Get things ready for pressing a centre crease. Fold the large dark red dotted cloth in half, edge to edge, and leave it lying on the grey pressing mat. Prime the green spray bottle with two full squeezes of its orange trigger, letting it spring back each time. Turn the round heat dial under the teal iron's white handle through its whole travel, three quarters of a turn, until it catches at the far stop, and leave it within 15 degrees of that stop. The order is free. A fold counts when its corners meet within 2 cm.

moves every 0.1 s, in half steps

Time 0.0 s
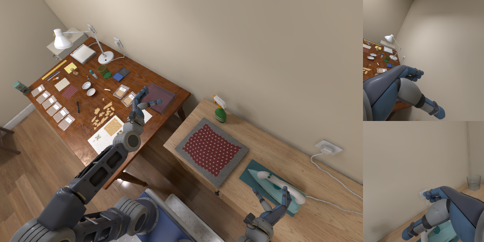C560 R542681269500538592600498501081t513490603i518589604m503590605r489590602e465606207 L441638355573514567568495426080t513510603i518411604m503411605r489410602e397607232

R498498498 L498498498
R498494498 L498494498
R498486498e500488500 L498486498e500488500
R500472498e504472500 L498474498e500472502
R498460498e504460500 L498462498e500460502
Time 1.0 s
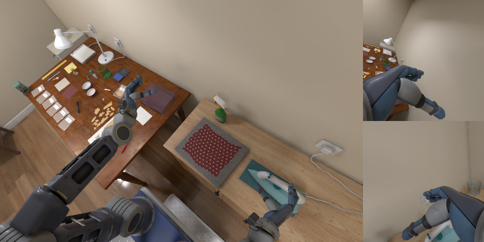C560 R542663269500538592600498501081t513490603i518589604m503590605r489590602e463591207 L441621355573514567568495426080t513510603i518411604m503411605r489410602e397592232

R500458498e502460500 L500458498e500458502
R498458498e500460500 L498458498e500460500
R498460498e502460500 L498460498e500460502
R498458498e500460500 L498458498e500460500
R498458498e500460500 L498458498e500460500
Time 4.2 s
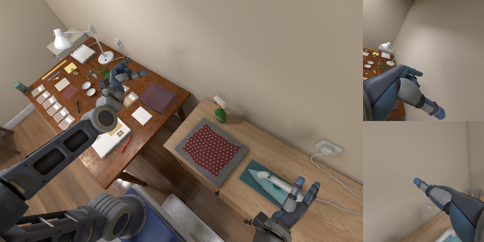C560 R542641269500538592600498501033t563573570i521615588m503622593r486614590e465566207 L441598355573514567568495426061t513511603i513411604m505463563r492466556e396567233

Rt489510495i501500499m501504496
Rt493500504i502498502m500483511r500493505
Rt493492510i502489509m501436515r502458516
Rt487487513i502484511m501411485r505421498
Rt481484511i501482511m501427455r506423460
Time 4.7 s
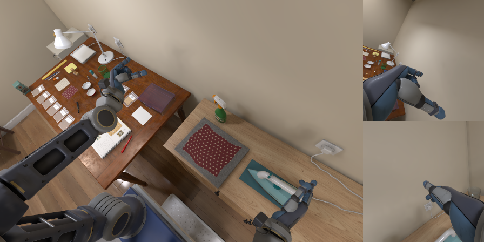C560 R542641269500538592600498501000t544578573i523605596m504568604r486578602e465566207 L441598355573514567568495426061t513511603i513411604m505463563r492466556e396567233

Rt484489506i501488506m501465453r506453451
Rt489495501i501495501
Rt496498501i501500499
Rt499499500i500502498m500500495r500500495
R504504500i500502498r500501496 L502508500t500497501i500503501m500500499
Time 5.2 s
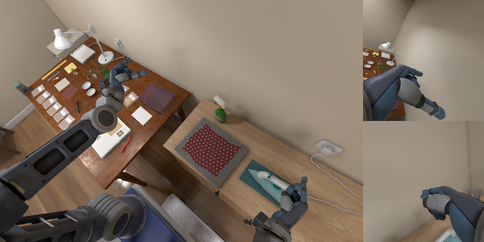C560 R542641269500538592600498501000t527568579i524590604m505533556r492531553e465566207 L441598355573514567568495426061t513511603i513411604m505463563r492466556e396567232

R512516501t500499499i500502498 L510526503500500502500t500487503i500512503m500500498r500500498
R524530504500502500500t500499500 L519548509500500504500t500496501i500504501m500500499r500500499
R535544507498504498500t500499500i501503498 L527570512500500504500t500484503i500515503m500500498r500500498
R541556511t500499500 L533584516498502506500t500504499i500495499m500500501r500500501
R543566511498502498500e603532507 L535592517498502506500
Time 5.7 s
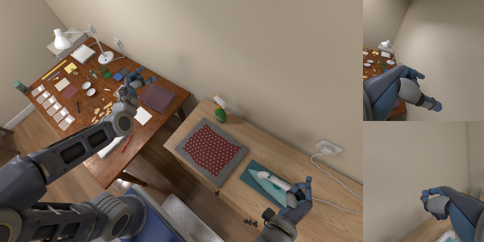C560 R550651271502539592600498499000t528566579i524589604m505533553r492532550e481569209 L447613358573517566567497426043t513499606i513423607m505463561r492466554e401565244

R539576507498504500500i500503498 L538594519498500506500
R530580504500504500500i500503498 L537596517498500506500
R520582501500504498500i500503498 L537594517500502506500
R510584499498504498500i500503498 L535594517500502506500
R500586496498504498500i501503498 L535594517498500506500
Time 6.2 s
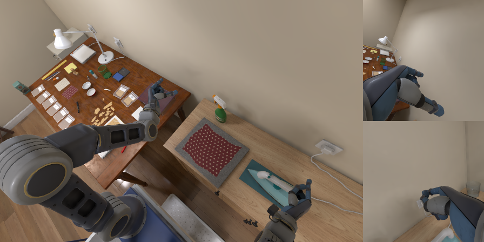C560 R558673272505540591600497496000t527566579i524589604m505533553r492532550e508582212 L458640363573522565567501425055t513507604i513414605m505463562r492466555e417569269

R491584491498504498500i501503498 L538594519498500506500
R483584489498504500500i501503498 L538594519498502506500
R477584488498504500500i500504498 L536594519501502508500
R475584486 L535596517501500508500
R477584488498502498500 L537596517498500506500
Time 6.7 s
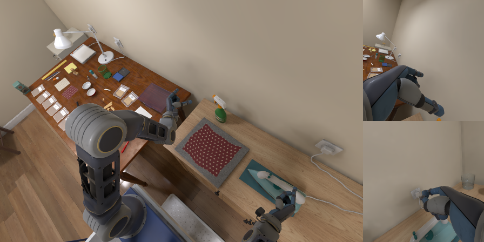C560 R554697270508542590600496493000t527566579i524589604m505533553r492532550e527601217 L468667369572527565566505425055t513507604i513414605m505463562r492466555e435583293

R479584487498504498500 L538594519498502506500
R479582487 L538594519498502506500
R477582486498504500500 L537594517498500506500
R473582484498506498500 L537594517498500506500
R473582484498506498500 L536594519498502506500
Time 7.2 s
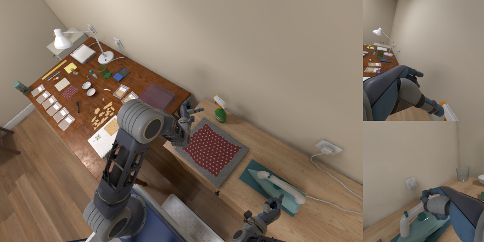C560 R548720266512544589599495489000t527566579i524589604m505533553r492532550e541627220 L479693374570532564565508424055t513507604i513414605m505463562r492466555e450605307

R475582486498504498500i501503498e523598516 L536594519500502506500
R479576487498504498500i501503498 L535590517500500506500
R483568489498504500500i501503498 L533584516498500506500
R489554491i500503498 L527568512498502506500
R494538494500502500500i500503498 L517546509
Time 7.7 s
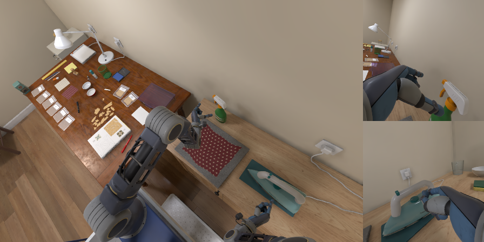C560 R543740263516545588599494485000t527566579i524589604m505533553r492532550e545651223 L489717379569537562563511423055t513507604i513414605m505463562r492466555e459627314

R496520496i500503498 L508526505500500502500
Ri501503498
R498500498i501504498 L500500498
hold
hold
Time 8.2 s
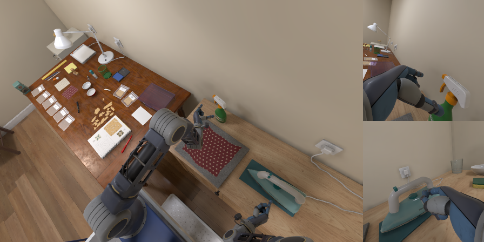C560 R543743263516545588599494485000t527566579i524589604m505533553r492532550e545654222 L490721380569537562563512423055t513507604i513414605m505463562r492466555e461631314

hold
Ri500503498
R498496498i500503498 L496496498
Ri500503498
Ri500503498
Ri500503498
Ri501503498
Ri501504498 L500498500
L511502509
L521508518
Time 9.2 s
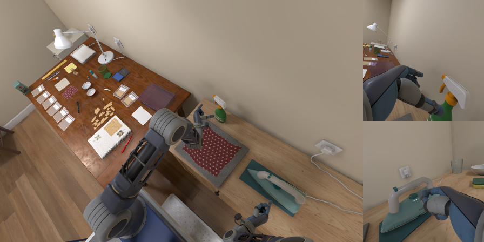C560 R543743263516545588599494485000t527566579i524589604m505533553r492532550e545654222 L491721381569537562563512423055t513507604i513414605m505463562r492466555e461632314

Ri500503498 L532514528
Ri500503498 L539518533t500499500i500502500
Ri500503498 L541518535t500494501i500505501m500500499
L536516531t500498500i500501500m500501500
Ri501503498 L532514528m500501500
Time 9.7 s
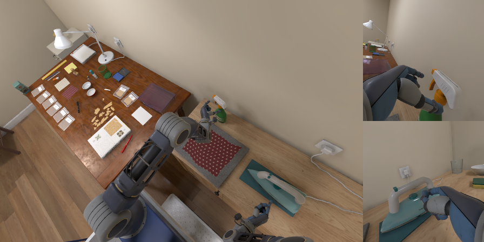C560 R543743263516545588599494485000t527566579i524589604m505533553r492532550e545654222 L501726389569537562563512423050t513503605i513418606m505463562r492466555e463640315

Ri501503498 L526512522m500500501
Ri501503498 L519510519
Ri500504498 L515506515t500501500
L509502507
hold
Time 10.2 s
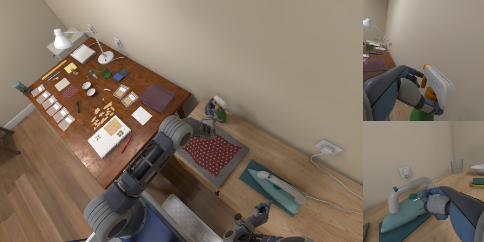C560 R543743263516545588599494485000t527566579i524589604m505533553r492532550e545654222 L507729394569537562563512423052t512505604i513416605m505463563r492466555e464646316

hold
Ri501503498 Lt500494500i499507500
Ri501503498 L498498498500498500500t500488500i499513500
Ri501503498
Ri500503498 Lt500489500i500511500
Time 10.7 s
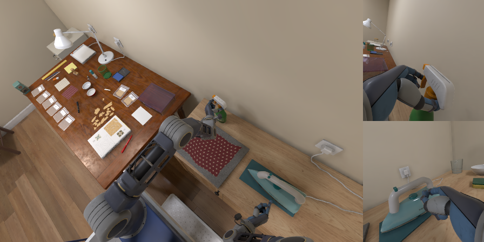C560 R543743263516545588599494485000t527566579i524589604m505533553r492532550e545654222 L507729394568537563564512424040t512497605i512425605m505463563r492466555e464646315

Ri500503498 Lt500497500i500504500m500500499
Ri500503498 Lt501487500i502514500m500500497r500500498
Ri501503498 Lt501477499i502524498
Ri501504498 Lt501474498i502526497m500500497r500500497
Lt501473496i502527495m500500497
Lt501473496r500500498
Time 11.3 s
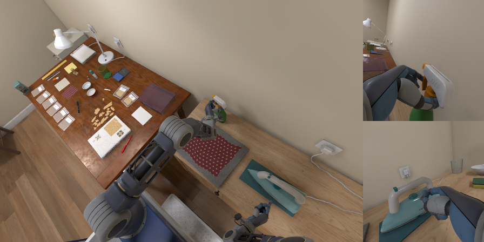C560 R543743263516545588599494485000t527566579i524589604m505533553r492532550e545654222 L507729394568537563564511424033t513493605i512432605m505463559r492466552e464646315

Lm500500497r500500498
Ri500503498 L500496500498500496500r500500498
Ri500503498 L500498498496500494500
Ri500503498 L500500498491500493500m500500498r500500498
Ri500503498 L500502496489500491500
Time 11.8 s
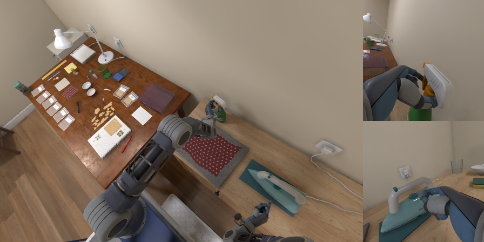C560 R543743263516545588599494485000t527566579i524589604m505533553r492532550e545654222 L507729394570537561564505424031t512491605i513432605m505463556r492466550e463646316

Ri501503498 L502502494487500491500
Ri501503498 L502504494487500489500m500500498r500499498
Ri501503498 L502504494487502489500
Ri500504498 L502506494487502491500
L502506496489500493500t506477496m500499499r500499499
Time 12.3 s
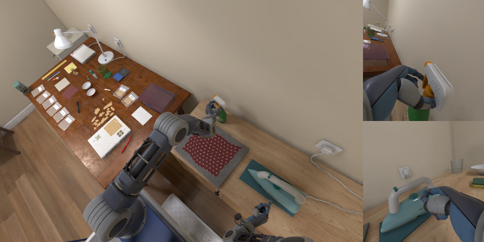C560 R543743263516545588599494485000t527566579i524589604m505533553r492532550e545654222 L508730393573537557564491423031t510491605i514432605m505463553r492465547e460643318

L500506496
hold
L498498498498500498500
hold
L498498500
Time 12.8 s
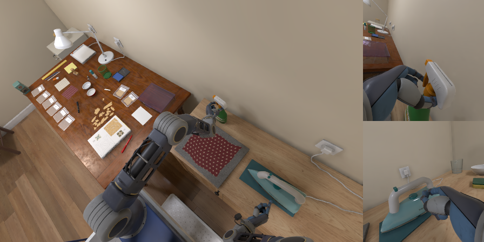C560 R543743263516545588599494485000t527566579i524589604m505533553r492532550e545654222 L508730393574537556564489424030t513490605i513433605m505462553r492464547e459643318

hold
hold
L498500500502500502500t502483498i501516498
L498502500t500494500i500506500
L498500500504500504500t499501500i500499500
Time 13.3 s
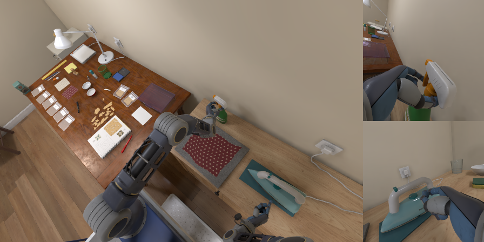C560 R543743263516545588599494485000t527566579i524589604m505533553r492532550e545654222 L508731393573537557564490424034t514493605i513431605m505462553r492464547e460643318

L496498500509500507500t498502500i500497500
L496498500511500509500t499501500i500498500
L496496502511500509500t499509500i500488500m500501504r500501504
L496494502511500509500t499510499i500487499m500500505r500502505
L496494502511500509500t499509499i500490499m500500505r500502506
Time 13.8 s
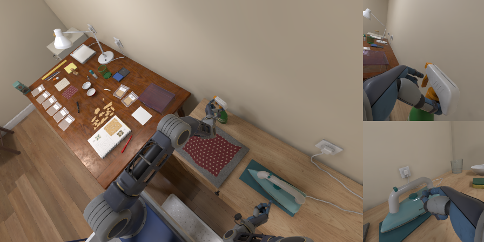C560 R543743263516545588599494485000t527566579i524589604m505533553r492532550e545654222 L507730394570538560564503423054t513506604i513416605m505463556r492466551e462645317

L498494500511500509500t500503499i500499500m500500505r500501505
L496494500511500507500t500499500m500500504
Lm500501504
L498498500504500502500t500498500r500500501
hold
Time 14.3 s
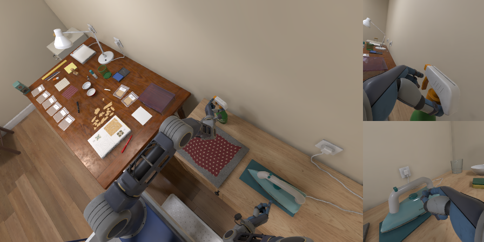C560 R543743263516545588599494485000t527566579i524589604m505533553r492532550e545654222 L507730394569537563564512424054t513507604i513416605m505464562r492467555e464647316

Lt500498501
Lt500497501i500506500
Li500512500
Lt500499500
Li500510500
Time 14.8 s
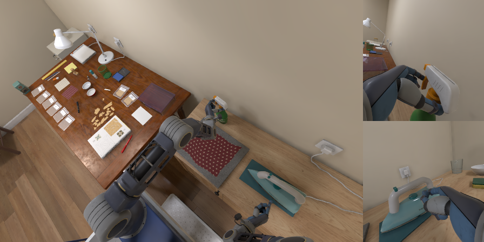C560 R543743263516545588599494485000t527566579i524589604m505533553r492532550e545654222 L507730394569537563564512424048t513506604i513427605m505464562r492467555e464647316

Li500511500
Li500511500
Li500511500
Lt500487502i501506499m500500499
Lt500476502i502515496m500500497r500500498
Lt501467501i503522494
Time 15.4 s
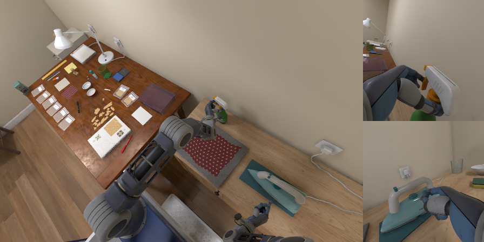C560 R543743263516545588599494485000t527566579i524589604m505533553r492532550e545654222 L507729395569537563564512424043t513505604i513435606m505464561r492467555e464647316

Lt501470501i503523494m500500497r500500497
Lt500471499i503524494m500500497
L498496500500500500500i503524493r500500498
L498496498498500498500m500500497r500500498
L500496496496500496500r500500498
